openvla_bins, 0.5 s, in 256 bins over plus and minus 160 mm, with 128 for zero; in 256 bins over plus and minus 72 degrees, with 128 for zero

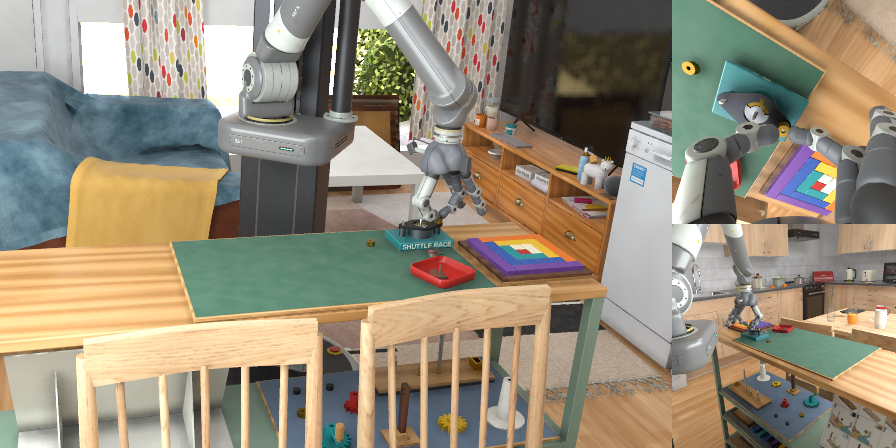R 226 -14 1769, -6 94 35, 73 -19 65, 10, tips 0 -18 158, 30 114 166, 0 15 160, -30 115 165. Base. Camera 1494, 6 -94 -35

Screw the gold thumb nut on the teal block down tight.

128 128 127 122 226 164 0 128 128 128 128 124 130 128 128 128 128 122 132 128 128 128
